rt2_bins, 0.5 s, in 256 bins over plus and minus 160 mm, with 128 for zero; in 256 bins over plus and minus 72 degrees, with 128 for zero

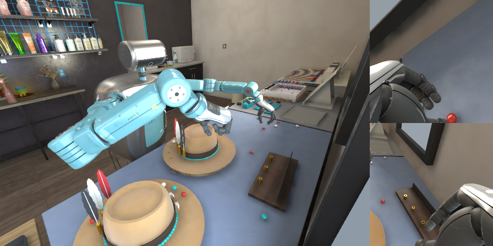R 562 -260 1062, -14 40 -91, 94 34 0, 9, tips 16 30 124, 16 64 125, 7 44 74. L 734 320 855, 0 0 -100, -100 0 0, 25, tips 15 -27 125, 24 -67 125, 7 -67 125. Base. Camera 666 -708 1320, -38 82 -44, 92 39 -6

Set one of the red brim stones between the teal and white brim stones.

0 128 128 128 128 128 128 230 128 128 128 128 128 128 128 128 128 128 127 120 128 128 128 188 128 128 128 128 128 128 128 128 128 128 128 128
